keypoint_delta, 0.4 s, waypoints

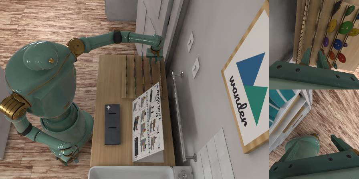R -350 1591 431, 0 100 0, -52 0 -86, 110. L 195 1249 1020, -2 100 -1, -100 -2 -1, 26. Base. Camera 2200, 4 85 53, 100 -5 0

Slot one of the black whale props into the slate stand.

R500500500 L500587503503502503503500503 B500500500
